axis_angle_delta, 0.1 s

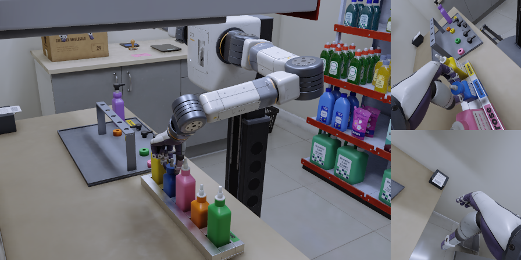R 492 -434 325, 0 0 -100, 100 0 0, 96, tips 15 -12 123, 21 106 124, 4 106 125, -13 107 122, -28 104 102. L 417 435 110, 0 0 -100, -14 99 0, 24, tips 16 -27 124, 24 -65 125, 6 -66 124, -10 -40 62, -21 -40 56. Base. Camera 792 1346 640, -40 -83 -39, -90 43 1

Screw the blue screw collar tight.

right position: 0.0 0.0 0.0; thumb: 0.0 0.0 0.0
left position: 0.1 -0.1 0.0; rotation: 0.00 0.00 -1.00 26.5; gripper: 0.9; thumb: 0.0 -1.6 -0.5; index: -0.1 0.8 -0.2; middle: 0.0 0.7 -0.2; ring: 0.0 0.0 -0.3; little: 0.0 0.0 -0.2
base: 0.0 0.0 0.0
